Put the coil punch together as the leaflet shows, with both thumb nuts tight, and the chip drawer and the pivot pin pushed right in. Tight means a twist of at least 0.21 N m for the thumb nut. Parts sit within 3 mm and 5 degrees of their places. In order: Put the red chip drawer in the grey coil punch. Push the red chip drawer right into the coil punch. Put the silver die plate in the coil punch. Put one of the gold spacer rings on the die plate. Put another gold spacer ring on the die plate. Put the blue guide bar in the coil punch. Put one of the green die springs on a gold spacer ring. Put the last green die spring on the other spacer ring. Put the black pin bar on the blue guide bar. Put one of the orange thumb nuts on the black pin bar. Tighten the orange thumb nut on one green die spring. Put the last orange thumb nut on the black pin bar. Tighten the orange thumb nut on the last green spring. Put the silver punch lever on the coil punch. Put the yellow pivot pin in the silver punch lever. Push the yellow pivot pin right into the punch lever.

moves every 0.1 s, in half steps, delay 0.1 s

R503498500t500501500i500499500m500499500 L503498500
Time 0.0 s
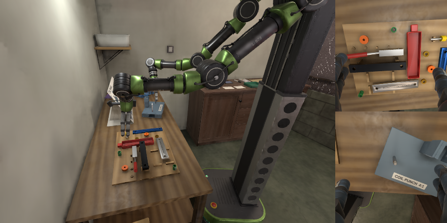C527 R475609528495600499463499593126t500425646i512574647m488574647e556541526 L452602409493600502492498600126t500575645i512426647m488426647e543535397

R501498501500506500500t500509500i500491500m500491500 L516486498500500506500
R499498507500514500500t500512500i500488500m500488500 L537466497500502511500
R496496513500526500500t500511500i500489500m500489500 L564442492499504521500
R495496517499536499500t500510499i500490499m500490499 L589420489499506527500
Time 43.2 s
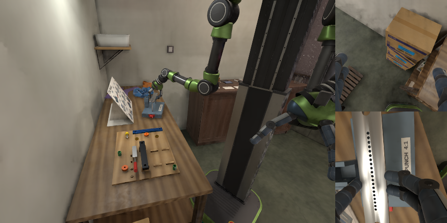C527 R481622546493597521599508492034t500448645i512499641m488498640e564572473 L569560312453577457432500573126t500575645i512426647m488426647e640572381

hold
R503496500
R503504500
R504514501
R504520501501498504500
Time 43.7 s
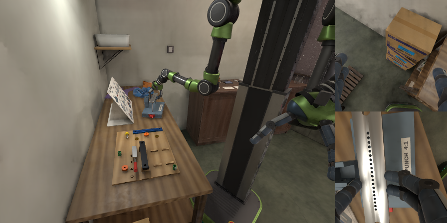C527 R481623546493597522599508492034t500448645i512499641m488498640e564572473 L569560312453577457432500573126t500575645i512426647m488426647e640572381

R504522501502498507500
R503522500502500510500
R504520499502500510500
R504522499502500510500
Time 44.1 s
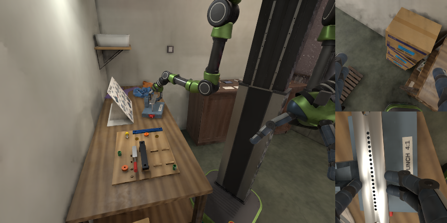C527 R481627546490597522599512493034t500448645i512499641m488498640e565572472 L569560313453577457432500573126t500575645i512426647m488426647e640572381

R506524500
R503536500502500507500
R503548500
R503556500
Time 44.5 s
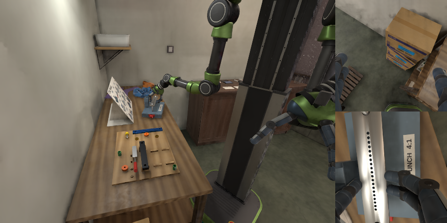C527 R481633546487597522599515493034t500448645i512499641m488498640e566572471 L569560312453577457432500573126t500575645i512426647m488426647e640572381

R503560500
R503552500
R503540500
R503522500
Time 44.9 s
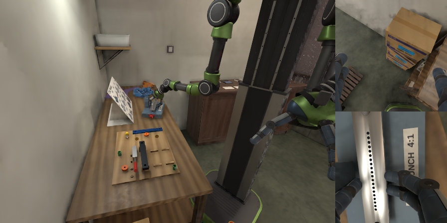C527 R481642546487597522599515493034t500448645i512499641m488498640e565572472 L569560313453577457432500573126t500575645i512426647m488426647e640572381

R503510500
hold
Ri500503501m500504503
Ri500505502m500507505
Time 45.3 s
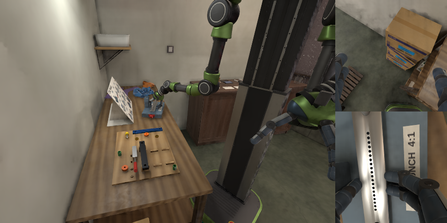C527 R481643546486596523599516493034t500448645i512499641m488498640e564572473 L569560312453577457432500573126t500575645i512426647m488426647e640572381

Ri500506502m500509506
Rt500494500i500505503m500509506
Rt500478498
Rt500473495i500500501
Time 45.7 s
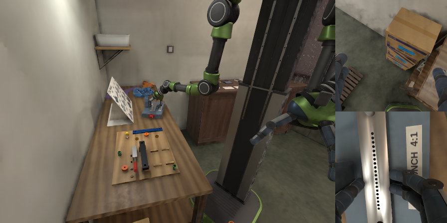C527 R480642546486596523598516493042t500445645i512507645m488502642e564572473 L569560312453577457432500573126t500575645i512426647m488426647e640572382

R506508500499500499500t500480496i500497499m500508505
R503506500t500493499m500510506
Rt500496500i500497499m500514507
Rt500499500i500498499m500517507
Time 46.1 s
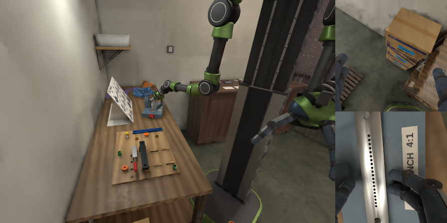C527 R481642546486596522598516493050t500435645i512504644m488500642e564572473 L569560312453577457432500573126t500575645i512426647m488426647e640572382

Rt500501499m500519506
Rt500501499m500520506
hold
hold
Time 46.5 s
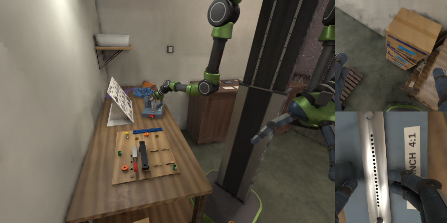C527 R480642547486596523598516493048t500439645i512503643m488505643e564572473 L569560312453577457432500573126t500575645i512426647m488426647e640572381

hold
R508488497
R513466496
R524436495t500499500m500494499
R531414497m500483494
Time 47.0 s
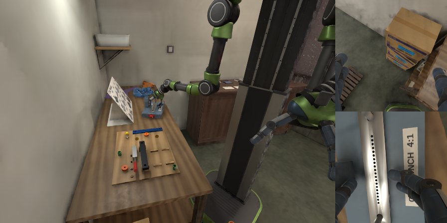C527 R482638546486597522599516493055t500438644i512503643m488516648e566572471 L569560312453577457432500573126t500575645i512426647m488426647e640572381

R537398497t500501501m500486496
R537394497t500502501i500501501m500496499
R531402497m500502501
R524418498
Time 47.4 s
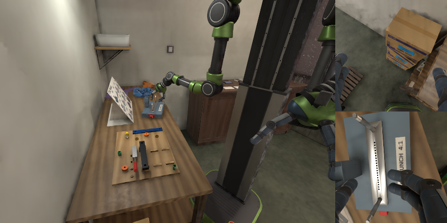C527 R487622546486596522598516493047t500439645i512504644m488503644e569572468 L569560312453577457432500573126t500575645i512426647m488426647e640572381

R514446500
R508470500
hold
hold
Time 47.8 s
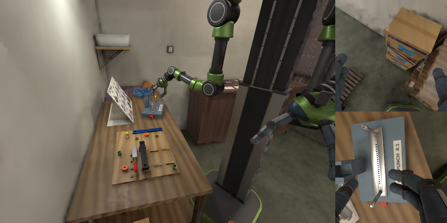C527 R488615545486597522599516493048t500439645i512504644m488504644e570572467 L569560312453577457432500573126t500575645i512426647m488426647e640572381

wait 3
R501500501
R501502501
hold
hold
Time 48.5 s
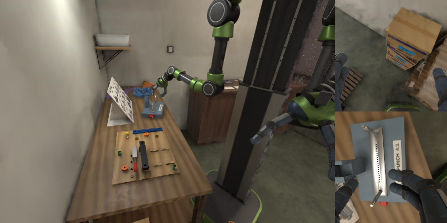C527 R488616545487597522599515493048t500439645i512504644m488504644e570572467 L569560312453577457432500573126t500575645i512426647m488426647e640572381

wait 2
Rt500498501i500510504m500510504
Rt500493501i500532508m500532508
Rt500489501i500551507m500553507
Rt500488499i500558499m500552501
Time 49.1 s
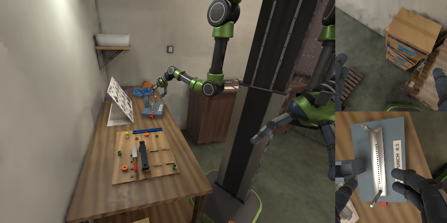C527 R488616545487597522599515493070t500435646i512522651m488521650e570572467 L569560312453577457432500573126t500575645i512426647m488426647e640572381

Rt500492499i500543494m500543494
Rm500525494
hold
hold
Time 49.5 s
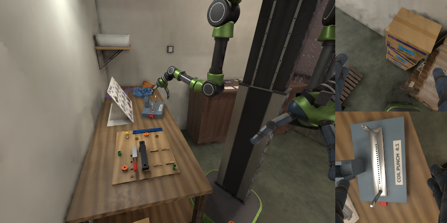C527 R488616545487597522599515493126t500425645i512572647m488571648e570572467 L569560312453577457432500573126t500575645i512426647m488426647e640572381

R501506476499492499500t500505500i500497499m500497499
R501512448497486497500t500512500i500488500m500488500
R500522411494476497500t500512500i500488500
R501526387493470496500t500511500i500488500m500489500
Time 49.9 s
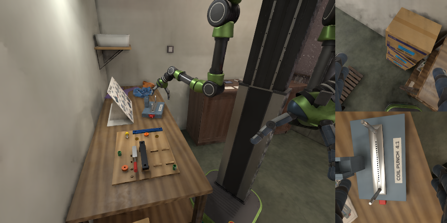C527 R488617541486597521599514497116t500432646i512565647m488566647e572572465 L569560313453577457432500573126t500575645i512426647m488426647e640572381

R501530370491464497500t500511500i500489500m500490500
R499532363490462496500t500512500i500488500m500490500
R499534360490460496500t500511500i500488500m500489500
R498536359490460496500t500511499i500488497m500490500
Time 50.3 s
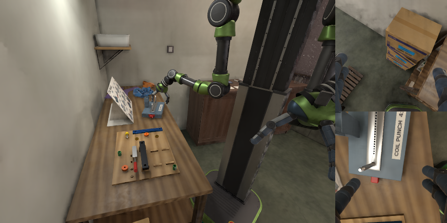C527 R488622521486598515598512515089t500446646i512552647m488554647e580571459 L569560312453577457432500573126t500575645i512426647m488426647e640572381

R498536359490460496500t500511494i500488492m500489496
R498536359490460496500t500512490i500487487m500489492
R499534357490462496500t500513485i500488487m500488486
R499534357490462496500t500512489i500490491m500489487
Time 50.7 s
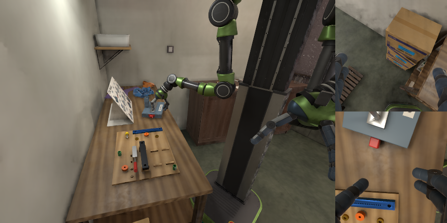C527 R487627499486599507593511535059t500461639i512535637m488539642e587570459 L569560312453577457432500573126t500575645i512426647m488426647e640572381

R499534357489460497500t500511493i500490496m500490491
R498534359487460496500t500510497i500492498m500490496
R499536360487462496500t500506499m500492499
R499534366489462495500t500504500i500497500
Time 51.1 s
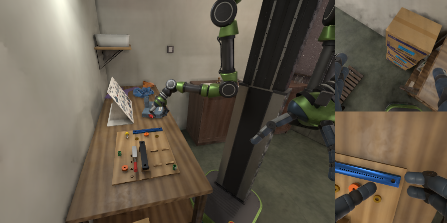C527 R486633476487599499584511553034t500474629i512524631m488526631e591569463 L569560312453577457432500573126t500575645i512426647m488426647e640572381

R498530381490468496500t500502499m500499499
R498524404491472497500t500505498i500496499m500497499
R499516435t500501500i500499500m500499500
hold
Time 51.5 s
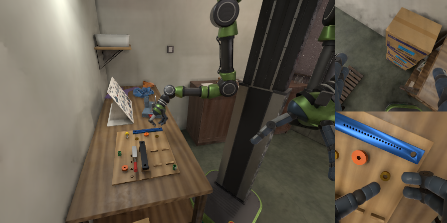C527 R486637458491599493574512566026t500478628i512521630m488522630e589570467 L569560312453577457432500573126t500575645i512426647m488426647e640572381

hold
Ri500501500
hold
hold
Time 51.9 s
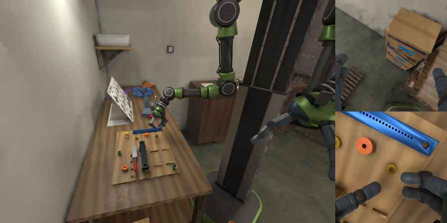C527 R486638455491599492572512568027t500477629i512522630m488522631e589570468 L569560312453577457432500573126t500575645i512426647m488426647e640572382

R499524499
R497548497
R497564497
R499566496500498500500
R499558499
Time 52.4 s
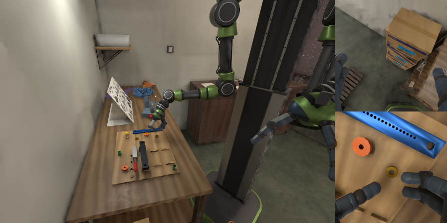C527 R486645454491599492572512568027t500477629i512522630m488522631e586570468 L569560312453577457432500573126t500575645i512426647m488426647e640572381

R499550499
R500534500
hold
hold
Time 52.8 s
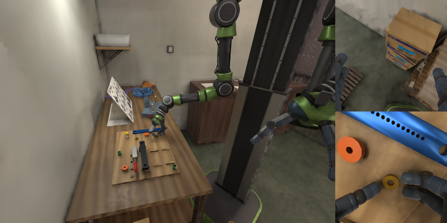C527 R485653454491599492572512568027t500477629i512522630m488522631e584571468 L569560312453577457432500573126t500575645i512426647m488426647e640572381

R501502501
R501500501
hold
Rt500504500i500496500m500496500
Rt500505500i500495500m500495500
hold
